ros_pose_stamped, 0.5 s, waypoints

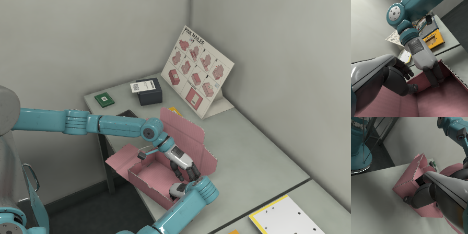R 577 -131 26, 17 5 -98, -31 95 -1, 4, tips 15 41 123, 20 59 124, 4 61 124. L 619 -90 90, 13 -22 -97, -48 84 -25, 25, tips 15 -27 124, 21 -66 126, 4 -67 125. Base. Camera 224 -707 1037, 37 65 -66, 87 -49 0
right_pose: {position: {x: 0.5773, y: -0.1308, z: 0.0256}, orientation: {x: -0.158, y: 0.984, z: 0.011, w: 0.087}}
right_gripper: {position: 0.0036}
right_thumb: {thumb_x: 0.0150, thumb_y: 0.0414, thumb_z: 0.1229}
right_index: {index_x: 0.0203, index_y: 0.0595, index_z: 0.1241}
right_middle: {middle_x: 0.0043, middle_y: 0.0606, middle_z: 0.1243}
left_pose: {position: {x: 0.6193, y: -0.0899, z: 0.0904}, orientation: {x: -0.256, y: 0.958, z: -0.124, w: 0.033}}
left_gripper: {position: 0.0246}
left_thumb: {thumb_x: 0.0150, thumb_y: -0.0269, thumb_z: 0.1241}
left_index: {index_x: 0.0212, index_y: -0.0664, index_z: 0.1256}
left_middle: {middle_x: 0.0043, middle_y: -0.0665, middle_z: 0.1252}
base: {forward: 0.0000, left: 0.0000, turn_left: 0.000}

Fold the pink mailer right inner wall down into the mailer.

right_pose: {position: {x: 0.5773, y: -0.1308, z: 0.0236}, orientation: {x: -0.152, y: 0.985, z: 0.008, w: 0.086}}
right_gripper: {position: 0.0000}
right_thumb: {thumb_x: 0.0182, thumb_y: 0.0655, thumb_z: 0.1109}
right_index: {index_x: 0.0198, index_y: 0.0461, index_z: 0.1181}
right_middle: {middle_x: 0.0046, middle_y: 0.0516, middle_z: 0.1203}
left_pose: {position: {x: 0.6210, y: -0.0908, z: 0.0784}, orientation: {x: -0.218, y: 0.970, z: -0.104, w: 0.021}}
left_gripper: {position: 0.0245}
left_thumb: {thumb_x: 0.0144, thumb_y: -0.0274, thumb_z: 0.1248}
left_index: {index_x: 0.0212, index_y: -0.0662, index_z: 0.1251}
left_middle: {middle_x: 0.0043, middle_y: -0.0666, middle_z: 0.1252}
base: {forward: 0.0002, left: 0.0000, turn_left: 0.000}
